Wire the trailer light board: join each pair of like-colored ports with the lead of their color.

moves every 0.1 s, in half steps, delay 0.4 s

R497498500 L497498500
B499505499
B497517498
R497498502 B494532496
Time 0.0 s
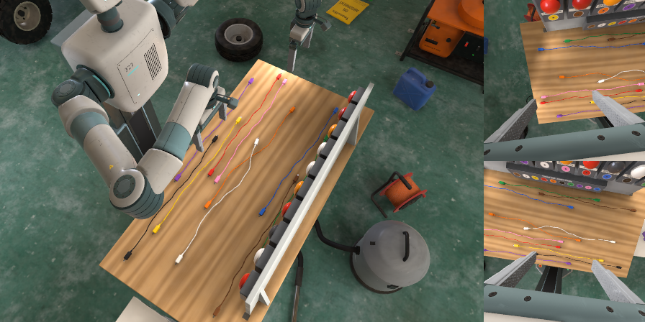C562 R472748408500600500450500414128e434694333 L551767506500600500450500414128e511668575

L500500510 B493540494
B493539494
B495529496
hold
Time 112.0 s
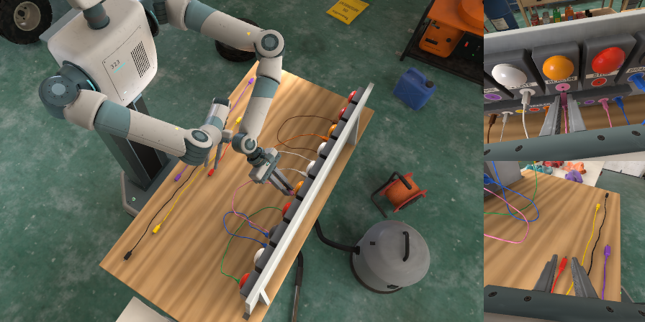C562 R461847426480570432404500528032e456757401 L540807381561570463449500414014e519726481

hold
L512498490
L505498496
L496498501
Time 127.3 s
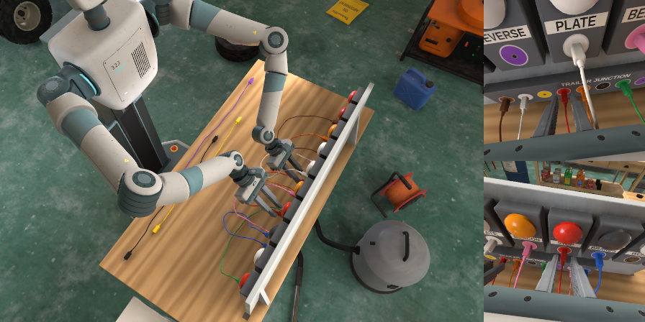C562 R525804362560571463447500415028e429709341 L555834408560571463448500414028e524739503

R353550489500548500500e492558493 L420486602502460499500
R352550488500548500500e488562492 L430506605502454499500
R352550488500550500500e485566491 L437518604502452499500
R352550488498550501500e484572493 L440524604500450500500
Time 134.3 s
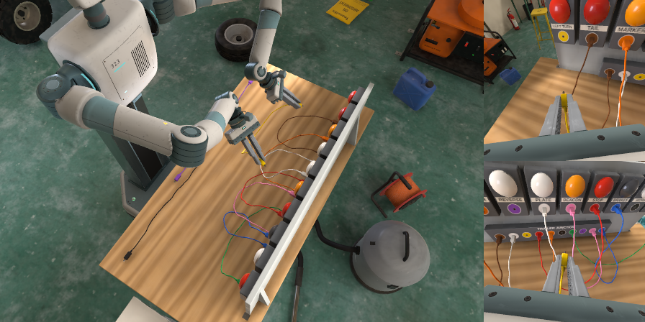C562 R517809415548571449428499431014e457718380 L558816486569571490486500401014e521723562

R627528496502480499500 L586470495500532500500
R615556467 L587472490500530500500e496484508
R587588456 L586478485499526498500e502496496
R560614460 L582484481499520498500
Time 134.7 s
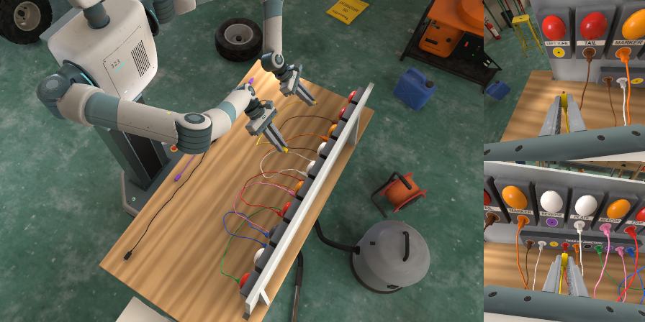C562 R538804426558571459442500418014e461716389 L572812486567571478468500405014e516721573

R534628473 L571492477499514498500
R518630481e485628542 L561496474500510500500
R510614487e483618542 L548500474
R503592488e484600538 L538500477
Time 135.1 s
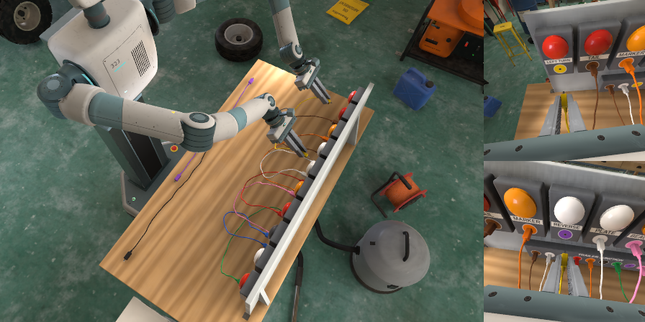C562 R557814423560571463448500415014e462723395 L587808485562571467453500412014e515719576

R500558490 L522500483
hold
hold
hold
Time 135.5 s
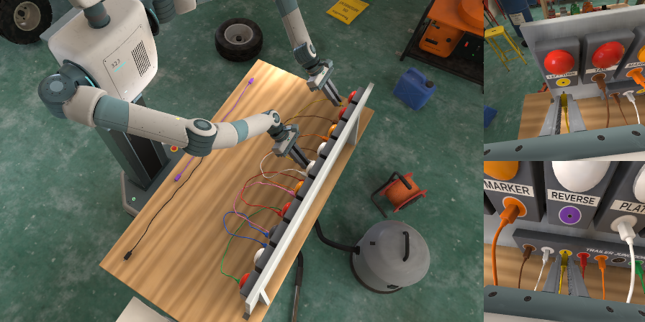C562 R562834420560571463448500415014e461741401 L597808481560571463448499415014e518718571

hold
hold
hold
hold
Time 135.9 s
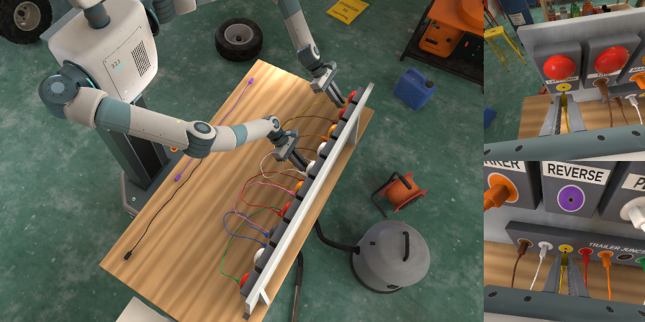C562 R562839419561570463448500415014e459748403 L600808480560571463448500415014e519718567

R496498498 L495496497
hold
hold
R496496498
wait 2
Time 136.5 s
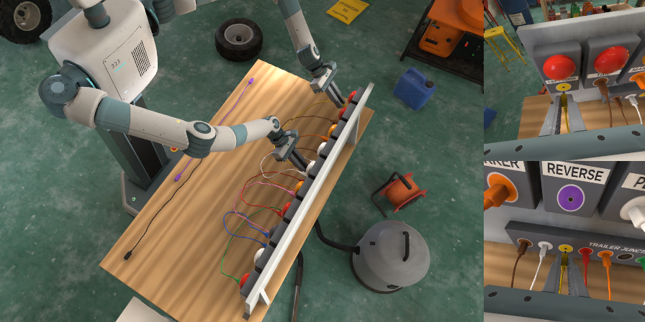C562 R562839419561571463448500415014e459748403 L600808479560571463448500415014e519718567

L497492500500500497500
L499490498
R499498496 L500490497
R503500495498500501500 L503494495
R510500490 L508496491
R514500489 L514496486
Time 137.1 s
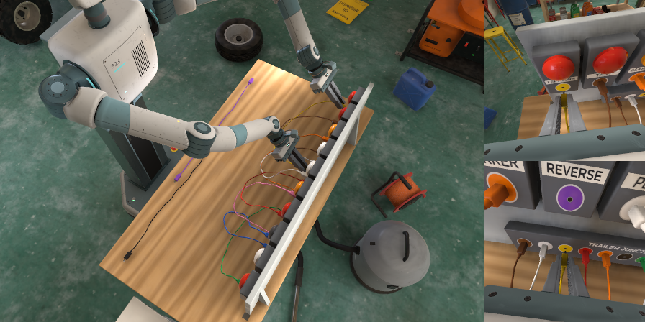C562 R562839419561571463448500415014e459748403 L600808479560571463448500415014e519718567

R523498481 L523496481
R528498478 L531496478
R528496478 L528496480
R527496479 L525496483
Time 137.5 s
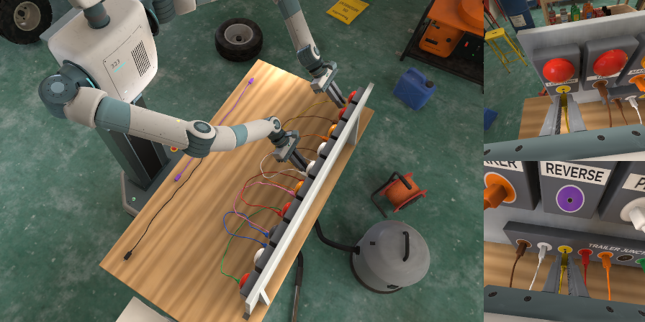C562 R563840418560571463448500415014e459749404 L601807478560571463448500415014e520718566

hold
hold
R508498491 L506496495
R499498496 L497496500
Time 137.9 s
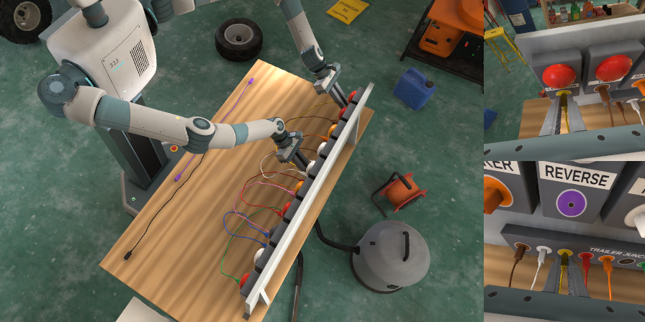C562 R565840417558572463448499415014e459750408 L603807477560572464448500414014e521717562

R498496497 L496496501
R496496495
hold
hold
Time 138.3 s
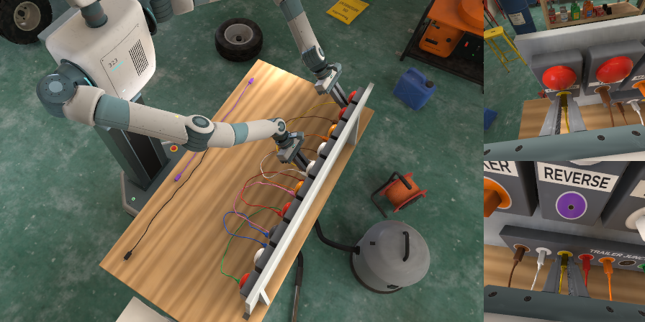C562 R566840417559572463448499415014e459751410 L604807477559572464448500415014e522717561

hold
R499496496499502498514 L498496497499500498514
hold
hold
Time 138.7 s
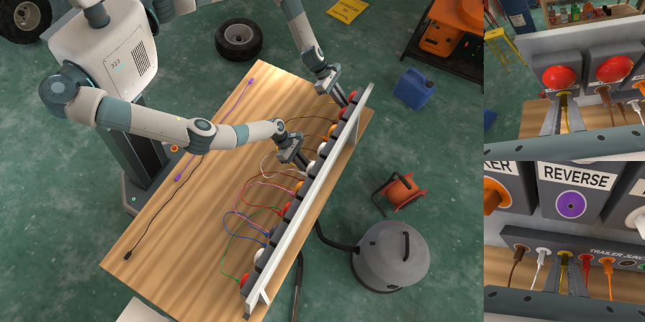C562 R566840417560571463448499415014e459750407 L604807477560571464448500415014e521718563

hold
R491492502 L493494503
R474474513 L471482515
R455452523 L446468528500498500500e484482544
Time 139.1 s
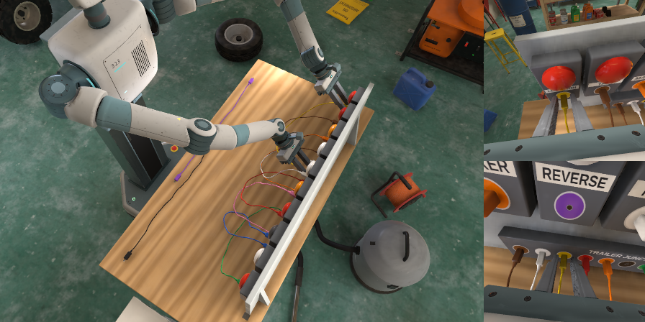C562 R566840416560571462447499415028e459750407 L604807476560571463448500415028e521718563

R432426539 L411460536500492500500
R417408546 L385464533500486500500
R403400549 L367484517500478500500
R394406541501504502504 L362506500500472500504
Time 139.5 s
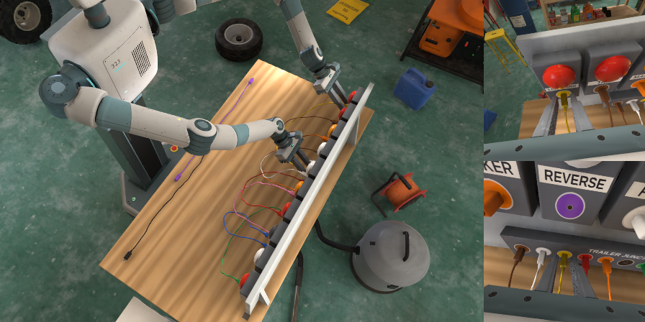C562 R565838417560571462447499415028e459749406 L602806478561571463448500414028e520718565

R382426513501512502500 L362524485500466500500
R373452482501520502500 L363534476500464500500e524540447
R366478448500526500500 L363536473500462500500e533542423
R366496428500530500500 L361538473500462500500
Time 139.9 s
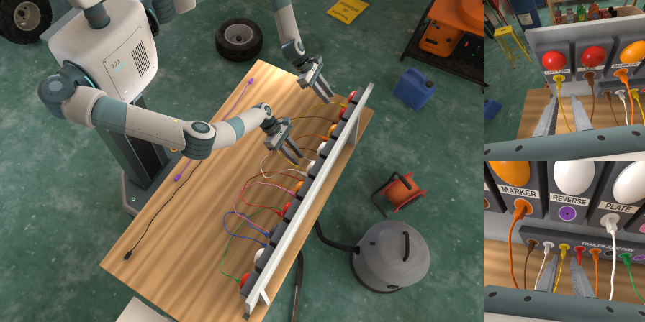C562 R552824425560570462448500415028e460737396 L584802482563571469455500410029e515717575

R365508418500534500500 L362538475500462500500
R366514415498534501500 L360538476500462500500
R366516415498534501500 L362538478502462499500
R366516415498534501500 L360540476502462499500e518574350
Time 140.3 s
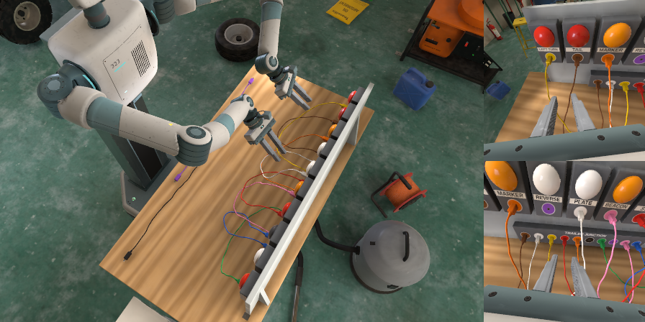C562 R532817422556571457439500421032e459728386 L562807478568571482474500403032e518723569

R366516415500534500500 L360540476502462499500e513558328
R364516414500534500500 L359538474500462500500e505540311
R363516415498534501500 L359538474500462500500e493530303
R363516415498534501500 L360536476502460499500e479530304
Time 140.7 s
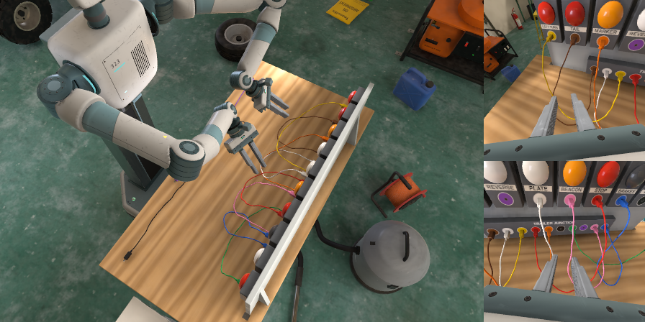C562 R511819408548571448426500433032e454730375 L540814474571571497496500400032e523734551

R365516418498534501500e451516439 L359536477503460500500e464522301
R365516418500534500500e454504442 L359538477503460500500e451516304
R365514418500534500500e449504443 L359538477500462500500e438516317
R365514418498534501500 L359538477500460500500e427524335
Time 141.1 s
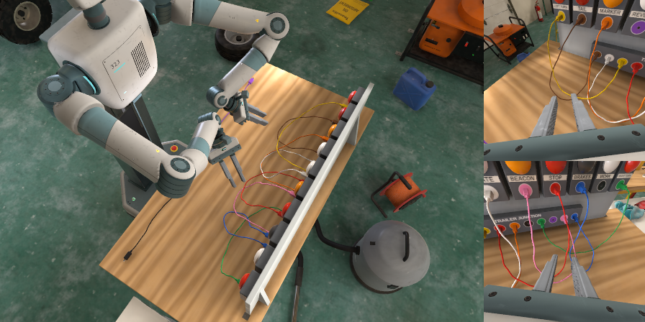C562 R490821394538571440415500447032e447734363 L517821470570571511517499401032e525742523

R365514418498534501500 L359542480500460500500e421526353
R367514420498534501500 L359548484501460502500e413522362
R365514421500534500500 L368560498501460502500e414514377
R368514421500534500500 L382570510498460501500e418514397
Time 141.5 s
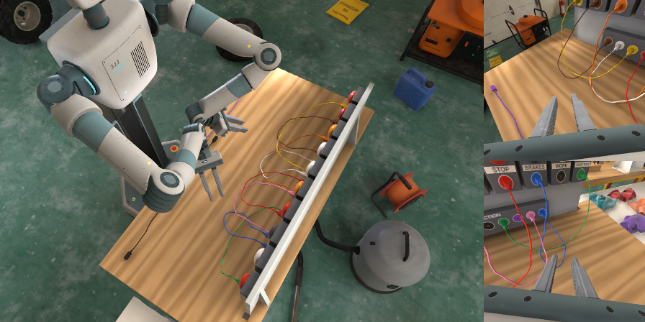C562 R468824380526571434407501464032e439735353 L495827465566570526537500407032e518747490

R368516424500534500500 L408574523498464501500e437528438
R368514424498534501500 L434570527498472501500
R369514426498534501500 L462548523500482503500
R369512426498532501500 L481526515
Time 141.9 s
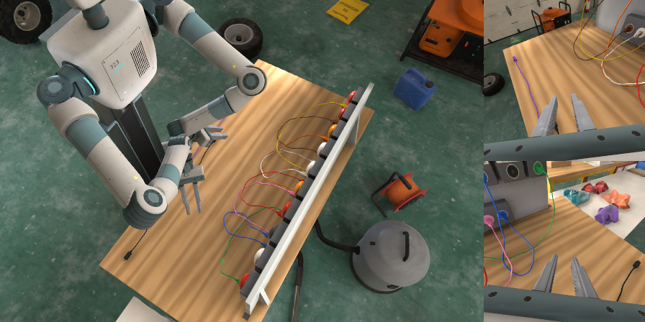C562 R447827366513571430402501482032e427738342 L472836463559570541557500418032e504751466

R369514426498532501500
R366514425500532500500
R366518428500534500500e361496455
R367524433500536500500
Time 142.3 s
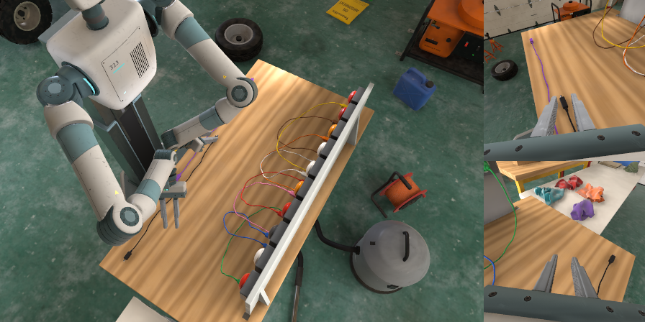C562 R426830353500571429400500501032e410740331 L462846466552570549569500427032e496757458

R370540450498538501500
R380556468498538501500
R401564492500534500500
R425562506500528500500
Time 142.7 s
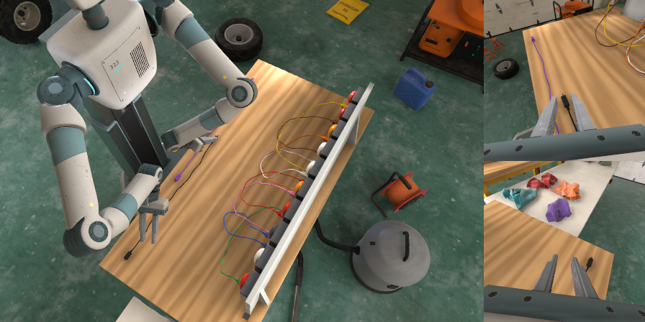C562 R404833340487571431402501519032e390740322 L461847466551570549569500428032e495758459

R455544511500518500500
R478524510500510500500
hold
hold
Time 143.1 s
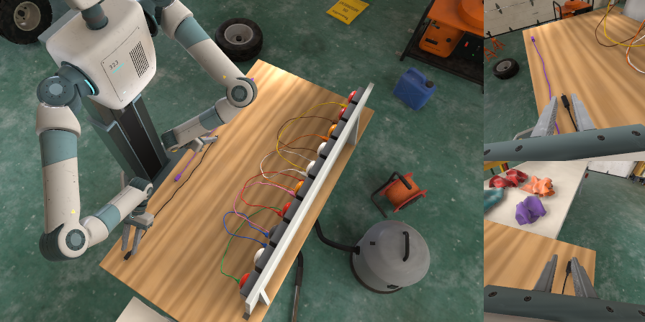C562 R386842335472570435408500539032e373743319 L461847466551571549569500428032e496757459

hold
hold
hold
R502496503 L501500504
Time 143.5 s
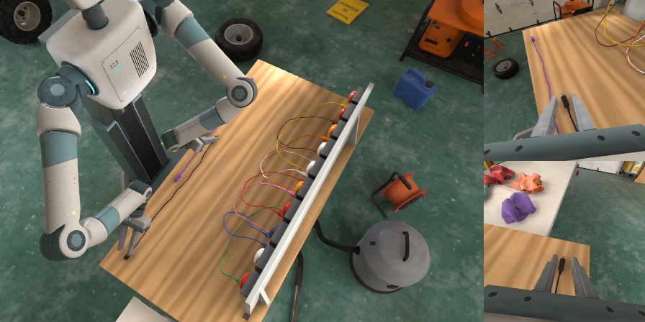C562 R381846336468570437411500545032e371747320 L461847466551571549569500428032e496757459

R504496505 L504500505
hold
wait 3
R498522497500502500500 L505520509499498498500
R495544491 L508540514499494498500
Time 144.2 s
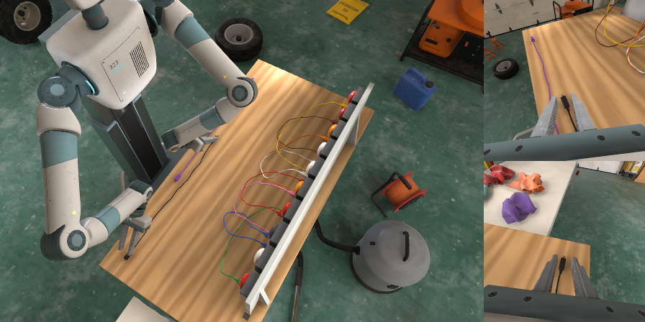C562 R382846336468571437411500545032e371747320 L462847467551571549569500428032e496757459

R496554488 L511550517
R497548490500502500500 L508544514
R496530495 L505528509
L501514504498500501500
hold
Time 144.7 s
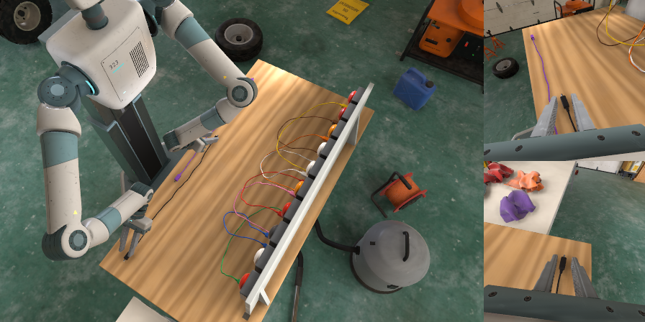C562 R382850335468570437411500546032e372748320 L463851467551570550570500429032e496759460

R500498503
L500498503
R500498503502500499468 L500498503500500500468
R500498503
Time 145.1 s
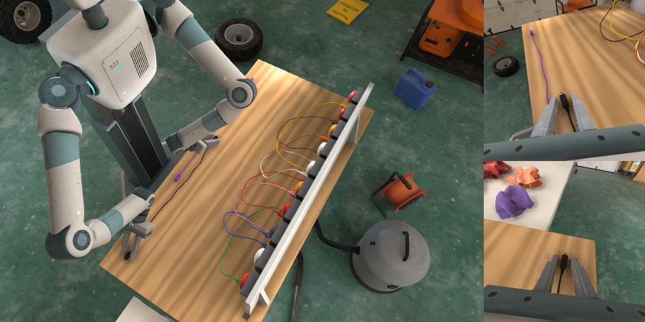C562 R381856334467570437411500546032e372751322 L464856469550570550571500430032e495762462

hold
hold
hold
hold
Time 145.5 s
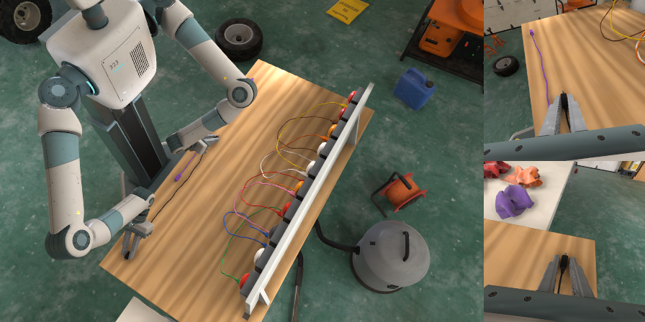C562 R381856334467571437411500546014e372751322 L464855469550571550571500430014e496762462

R510474500498494501500 L507470492500506500500
R523448497498490501500e506466488 L518440481500512500500
R542420492500482500500e510446484 L532406464499520498500
R557404491500476500500 L545392451499528498500
R574402490500470500500 L560390437500536500500
R587408490498464501500 L571400428500542500500
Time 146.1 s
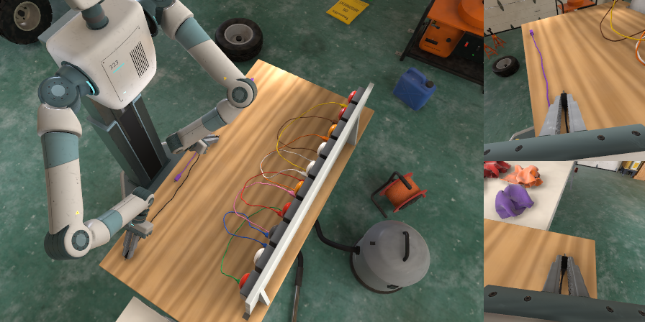C562 R381855334468571437411500546014e372751321 L464855468550571550571500429014e496762462

R599422490497460500500 L577416420502546499500
R608434491497458500500 L580430421500548497500
R612448492497458500500 L582442419500550497500
R615456493500458500500 L580448418500550500500
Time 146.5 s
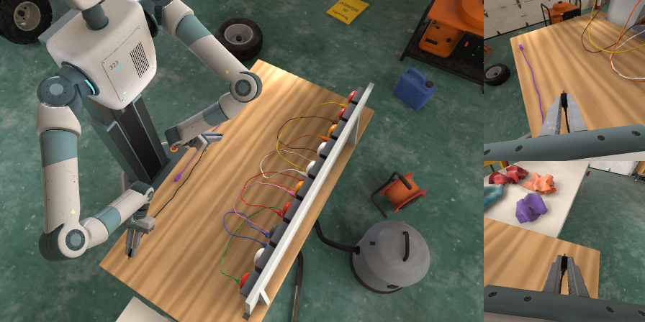C562 R390841332476571434406500535014e373741319 L470839461557571542560499420014e500747458

R613462494500456500500 L580450418500550500500
R613464494500456500500e517470499 L580450418500550500500
R614466496499456498500e516474500 L579452419499550498500
R614466496499456498500e504482499 L577452418499550498500e531428539
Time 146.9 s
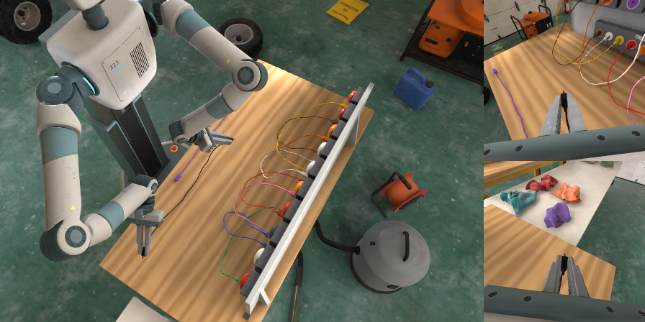C562 R407830330491571430401500513014e379733318 L483827448566571526537500407014e503730456

R616464497499456498500e500484497 L575452417500550500500e543446557
R614464498500456500500e500484500 L577452418498550501500e551470580
R614464498500456500500e493488498 L577450418498550501500e548462579
R614464498500456500500e496484498 L579452419499550498500e540458573
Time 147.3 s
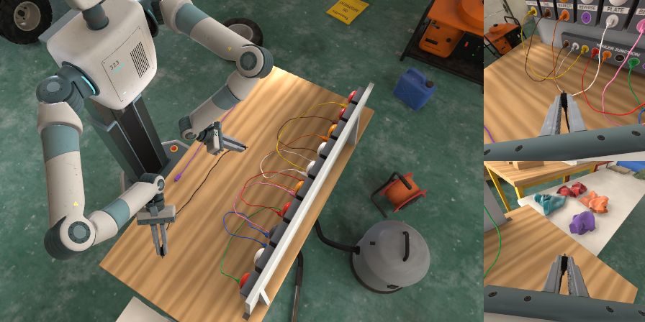C562 R425825329508571430401500488014e383728318 L497819434570571507510500400014e506716458

R611464498499456498500e500478497 L579452416499550498500e539468574
R611464498500456497500 L582458414499548498500e535476572
R612464500500456497500 L592476413500542500500e534504568
R614464501502456499500e502482499 L602498416498534501500e527530553
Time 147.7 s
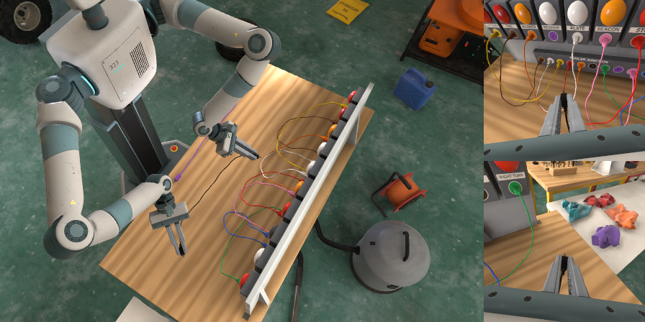C562 R444819329525571434407499464014e384725318 L510812420569571487482500402014e513708469

R615464503500456500500e506486501 L601532424
R612466500500456500500 L594562435497510500500
R614468496499458498500 L568594448
R616472492499460498500 L543616461
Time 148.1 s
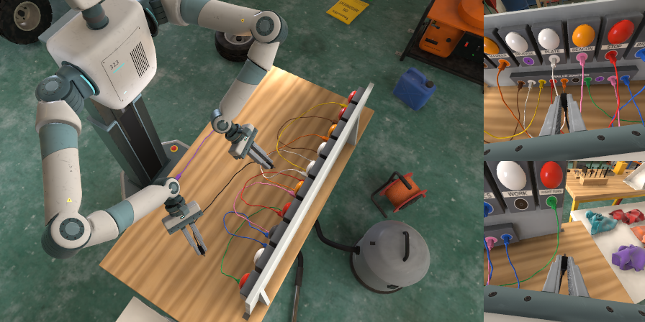C562 R463814328540571442418500443014e384721318 L524805406564571469456501410014e518703480

R613478484500468497500 L518628468
R603486479502476499500 L503624469
R582494475 L495606471
R562498476500494500500 L492584473
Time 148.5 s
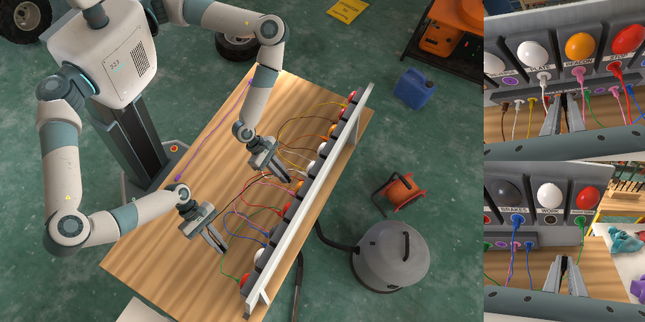C562 R482809328553571454435499424014e386718318 L540813394560571464448500414014e520712482

R537500483e518520506 L492552483
L494524492500500500500
L496506501
R498496501499500498500
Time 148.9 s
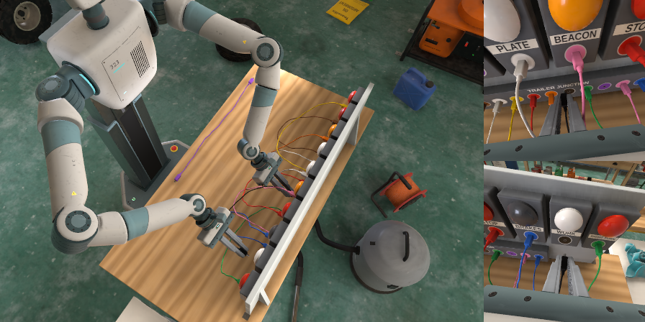C562 R499807325560571463447500415014e392715320 L542833388561571463448500415014e516729476

hold
hold
hold
R507498499 L506500498
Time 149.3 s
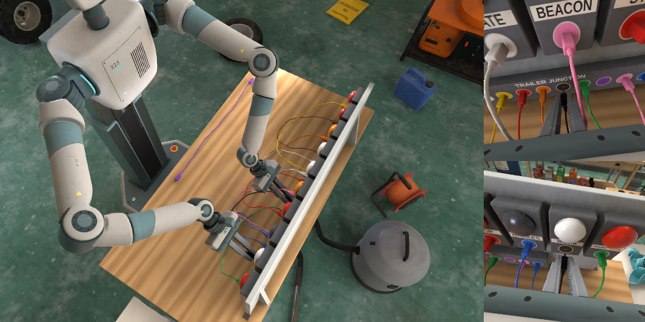C562 R504807322560571463448500415014e394717320 L542839386561571463448500414014e514735473

R512498496501500502500 L512502493
R518498493 L518502491500500503500
R520498489 L521500488
R526498484 L527498486
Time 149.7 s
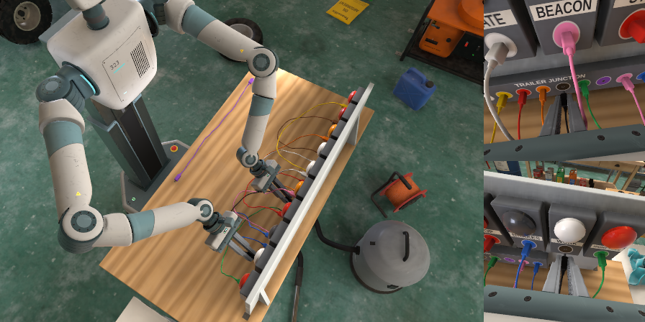C562 R504807322560570463448500415014e394718320 L541839386561571464448500414014e514735473

R532498482 L532498482500500500500
R532496482 L532498482
L529498485
R524498486
